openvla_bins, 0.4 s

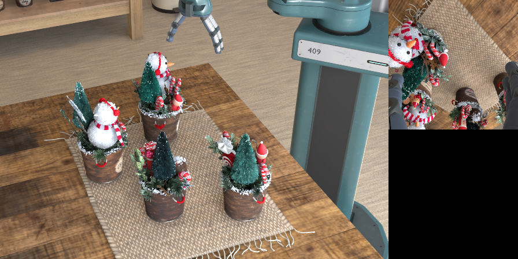R 1 -208 1540, -1 81 59, 93 22 -29, 106, tips 0 -63 122, 10 62 123, -10 62 123. Camera 1021, 2 -81 -59

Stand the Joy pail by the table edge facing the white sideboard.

134 141 130 156 82 126 255 128 128 128 128 128 128 128 128 128
